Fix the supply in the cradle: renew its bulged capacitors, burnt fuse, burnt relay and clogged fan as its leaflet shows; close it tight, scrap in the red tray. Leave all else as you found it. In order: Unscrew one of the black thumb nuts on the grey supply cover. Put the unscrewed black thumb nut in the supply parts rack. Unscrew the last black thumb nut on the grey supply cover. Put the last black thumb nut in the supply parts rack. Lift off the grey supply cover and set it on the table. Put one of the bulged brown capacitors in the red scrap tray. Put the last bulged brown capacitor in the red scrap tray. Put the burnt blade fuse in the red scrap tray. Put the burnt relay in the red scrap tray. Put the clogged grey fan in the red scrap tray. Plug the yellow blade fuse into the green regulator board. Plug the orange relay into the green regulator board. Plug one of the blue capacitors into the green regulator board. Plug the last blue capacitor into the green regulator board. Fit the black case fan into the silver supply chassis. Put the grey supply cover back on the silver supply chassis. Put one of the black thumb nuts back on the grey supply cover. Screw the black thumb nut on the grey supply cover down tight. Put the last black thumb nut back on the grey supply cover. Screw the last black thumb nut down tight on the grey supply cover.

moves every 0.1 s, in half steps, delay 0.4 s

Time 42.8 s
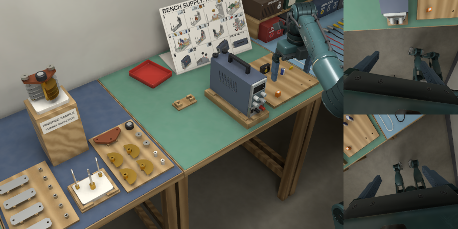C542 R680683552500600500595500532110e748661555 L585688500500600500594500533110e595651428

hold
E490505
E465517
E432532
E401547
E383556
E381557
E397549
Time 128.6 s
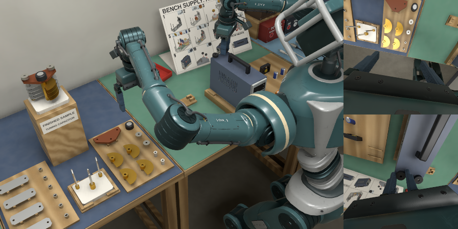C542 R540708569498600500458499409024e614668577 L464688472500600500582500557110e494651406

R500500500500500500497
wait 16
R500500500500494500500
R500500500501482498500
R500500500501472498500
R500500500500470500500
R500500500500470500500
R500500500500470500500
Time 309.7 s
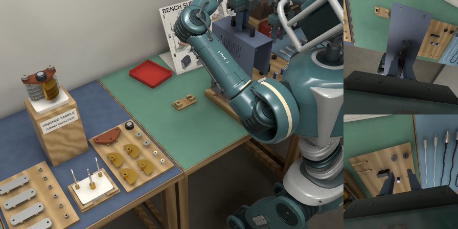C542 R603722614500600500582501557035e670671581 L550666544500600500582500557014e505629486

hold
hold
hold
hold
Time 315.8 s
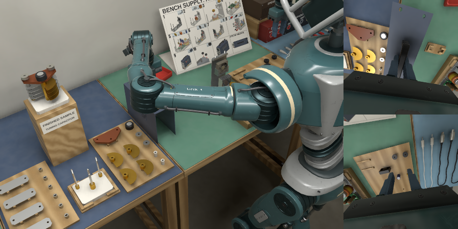C542 R603717614500600500582501557035e670664581 L465717521500600500582500557014e473659446

hold
hold
hold
hold
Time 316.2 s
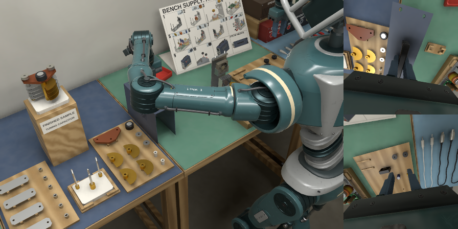C542 R603717614500600500583501557035e670664581 L465717521500600500582500557014e473659446

L502500501500500500514
L502500501500500500512
hold
hold
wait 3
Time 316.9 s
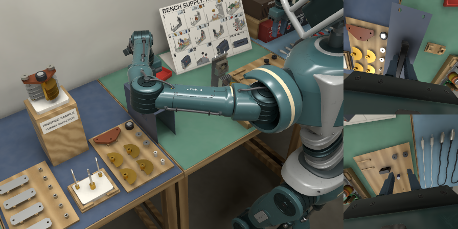C542 R603717614500600500583501557035e670664581 L465717521500600500582500557026e473659446

hold
L500490500
L501478503
L501462503
L503452499
L509450501503506499500
L517454504503512499500
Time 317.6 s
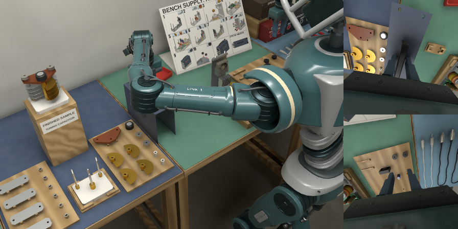C542 R603717614500600500583501557035e670664581 L465716521500600500582500557026e473659446

L531470512502520501500
L545488516502530501500
L551496518504534501500
L552496516504534501500e502492508
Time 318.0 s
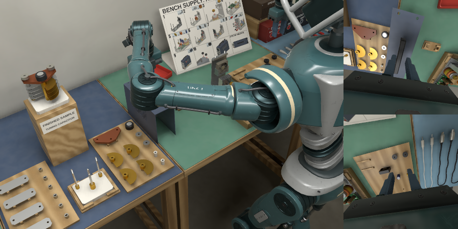C542 R603717614500600500583501557035e670664581 L467705521500600501584499555026e474656446

L553496515504534501500
L552498516503534499500
L553500515503534499500
L553498512504534501500
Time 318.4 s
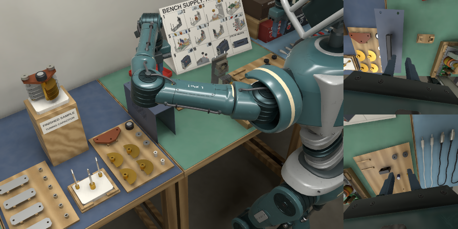C542 R603717614500600500583501557035e670664581 L476702525500600504594499535026e474654449

L553496512504534501500
L551498514504534501500
L551502514504534501500
L551504514504534498500e503496517
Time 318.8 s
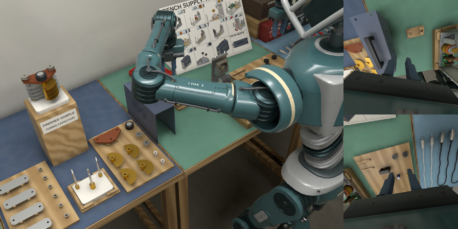C542 R603717614500600500582501557035e670664581 L488702528500600506600499509026e474654452

L546510510505534496500
L541514507506534495500
L541520507506532495500
L543522508508532496500
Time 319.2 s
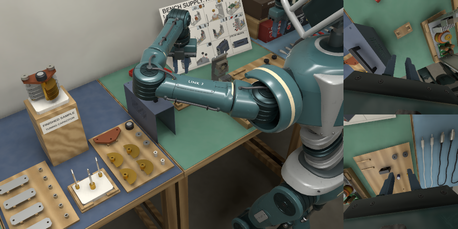C542 R603717614500600500582501557035e670664581 L500702531502600509598500483026e475654456

L543520505508534496500
L543516505506534495500
L541518507506534495500
L541518507506534495500
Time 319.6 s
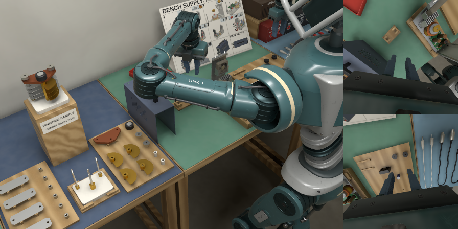C542 R603717614500600500582501557035e670664581 L509705533508599512591498458026e475656458

L544518506506532495500e503508514
L545518505506532495500
L543516505506534495500
L541518507507534493500
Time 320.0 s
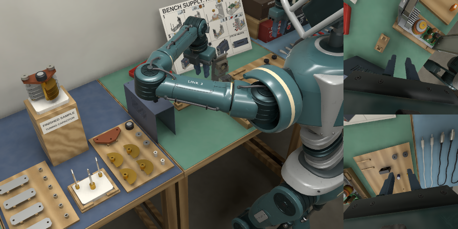C542 R603717614500600500583501557035e670664581 L518710534515598515577498436026e475660460

L543522505507534493500
L545524502508532496500
L550532501505528496500
L556540500502524497500
